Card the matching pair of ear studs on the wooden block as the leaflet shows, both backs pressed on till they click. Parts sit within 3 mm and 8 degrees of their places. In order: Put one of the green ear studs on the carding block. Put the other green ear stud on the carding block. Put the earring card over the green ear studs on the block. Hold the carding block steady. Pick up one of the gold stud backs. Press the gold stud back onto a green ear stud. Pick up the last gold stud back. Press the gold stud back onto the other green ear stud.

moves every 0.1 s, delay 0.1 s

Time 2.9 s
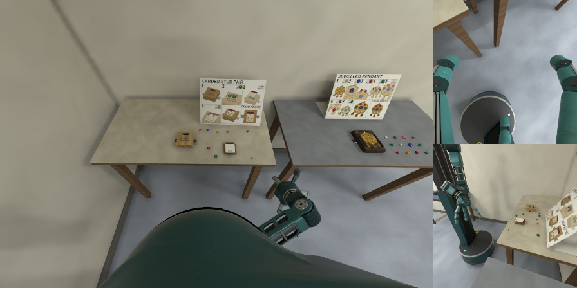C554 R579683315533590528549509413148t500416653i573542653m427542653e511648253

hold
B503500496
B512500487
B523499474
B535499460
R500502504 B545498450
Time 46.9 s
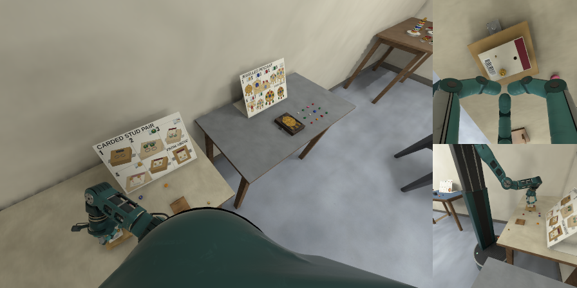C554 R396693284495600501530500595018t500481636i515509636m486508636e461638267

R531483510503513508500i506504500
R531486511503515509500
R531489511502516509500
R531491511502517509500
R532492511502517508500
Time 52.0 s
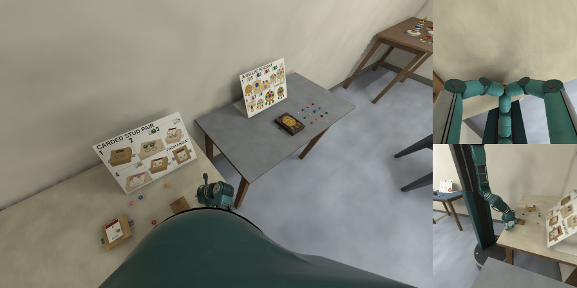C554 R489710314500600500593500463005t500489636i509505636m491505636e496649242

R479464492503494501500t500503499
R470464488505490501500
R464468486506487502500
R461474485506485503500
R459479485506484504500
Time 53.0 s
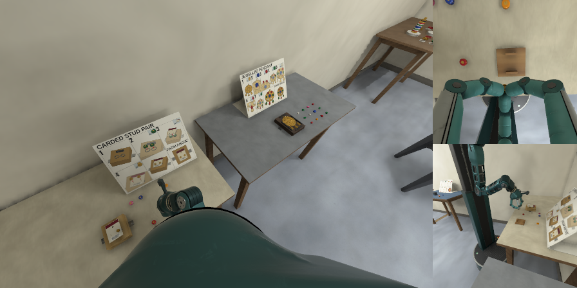C554 R451683300487598517599512509004t500489636i509505636m491505636e502648234

R452495484500484502500
R452497484499484500500
R452498485498484498500
R452500485496484496500
R452502485496485495500
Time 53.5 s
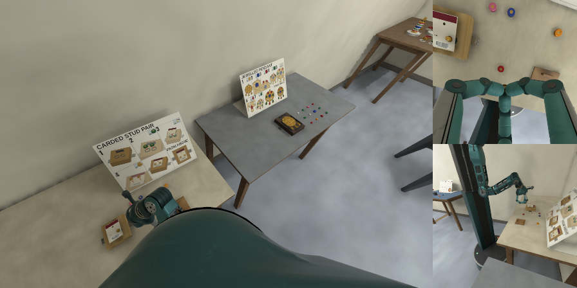C554 R426681291483598512592511537004t500489636i509505636m491505636e497649245

R452504485497485495500
R452505485497485494500
R453507484497484494500
R454510485497485494500
R456514486497487494500
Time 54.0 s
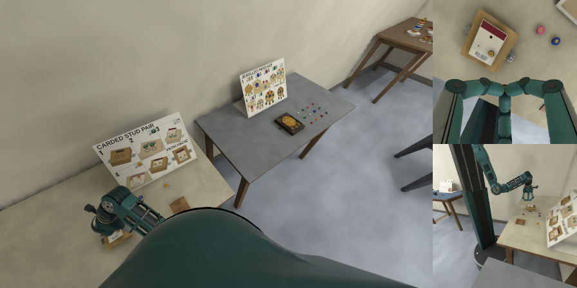C554 R401684283493600503579504561004t500489636i509505636m491505636e476646258

R461519487498490495500
R468522489499493497500
R480521493499496499500
R491517497
R498509500
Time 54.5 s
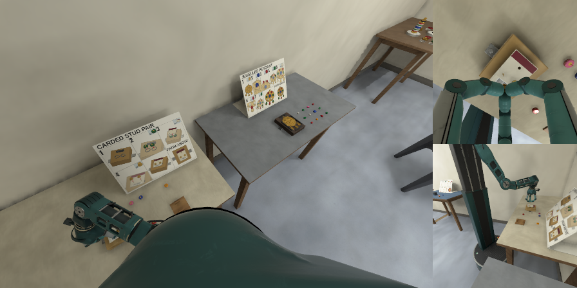C554 R385694277500600500570500572004t500489636i509505636m491505636e458638263

R500502501
hold
hold
R499505500
R498509500
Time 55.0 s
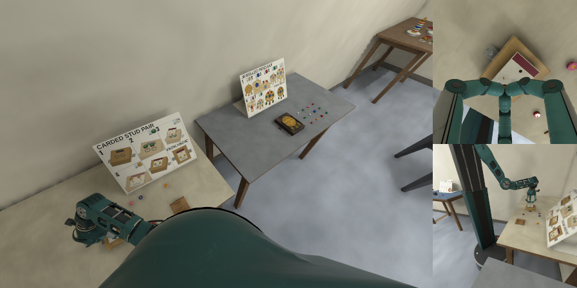C554 R384696277499600500570501571004t500489636i509505636m491505636e458638263

R498511500
R499511500
R500510499
R500507500
R500505500
